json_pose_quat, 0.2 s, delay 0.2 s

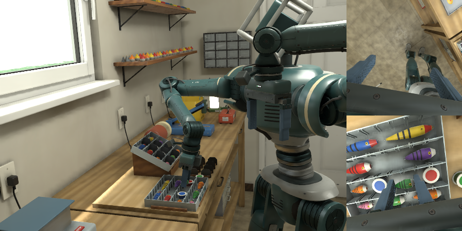R 323 -204 64, 14 -12 -98, -63 -78 0, 37. L 314 274 375, 0 0 -100, 0 -100 0, 110. Base. Camera 831 946 603, -37 -90 -22, -92 39 -5
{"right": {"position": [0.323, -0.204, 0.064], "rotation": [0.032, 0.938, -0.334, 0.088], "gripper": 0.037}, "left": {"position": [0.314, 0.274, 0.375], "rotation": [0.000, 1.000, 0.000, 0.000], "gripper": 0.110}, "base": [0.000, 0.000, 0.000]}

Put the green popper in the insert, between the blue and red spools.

{"right": {"position": [0.323, -0.204, 0.055], "gripper": 0.027}}
